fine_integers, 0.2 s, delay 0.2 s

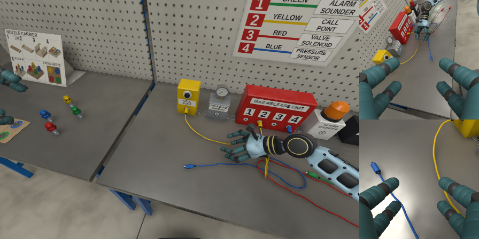R 448 -192 951, 39 65 -65, 85 -53 -2, 51, tips 19 -34 131, 19 33 131, -19 34 131, -19 -34 131. L 339 307 1280, 18 -87 -46, -93 0 -36, 51, tips 19 33 131, 19 -33 131, -19 -33 131, -19 33 131. Base. Head 0 48. Camera 131 0 1456, 67 0 -74, 0 -100 0
44839,-19194,95076,-22074,-12185,-10077,5063,1858,-3354,13124,1857,3330,13100,-1857,3385,13088,-1857,-3414,13110,33948,30681,127976,14757,-18271,12658,5057,1857,3348,13093,1857,-3329,13107,-1857,-3330,13107,-1857,3329,13107,0,0,0,-14,8377

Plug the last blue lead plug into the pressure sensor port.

42159,-10317,94399,-18207,-15007,-9256,5073,1858,-3322,13116,1857,3322,13129,-1857,3439,13093,-1857,-3404,13105,33970,30692,127966,14747,-18263,12664,5084,1857,3370,13095,1857,-3367,13110,-1857,-3367,13110,-1857,3367,13110,6,2,3,-8,8373
